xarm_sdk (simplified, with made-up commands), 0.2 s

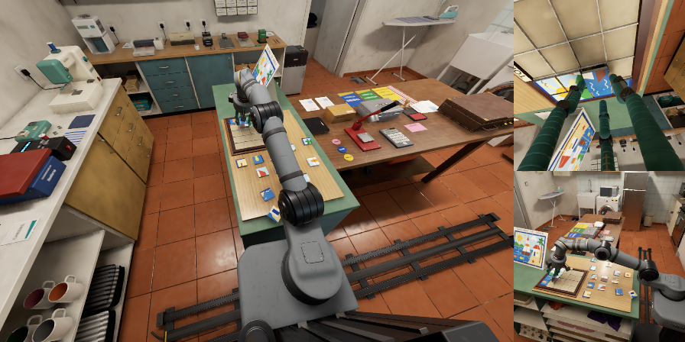R 835 89 60, 42 3 -91, -51 83 -21, 57. Base. Head -10 52. Camera 14 156 646, 60 -11 -79, -18 -98 0
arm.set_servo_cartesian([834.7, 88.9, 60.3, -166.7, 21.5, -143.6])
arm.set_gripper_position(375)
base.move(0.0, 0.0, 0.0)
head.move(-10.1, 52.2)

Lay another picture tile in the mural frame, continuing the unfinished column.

arm.set_servo_cartesian([834.7, 88.8, 54.3, -166.7, 21.5, -143.5])
arm.set_gripper_position(443)
base.move(0.0, 0.1, 0.0)
head.move(-10.2, 52.2)
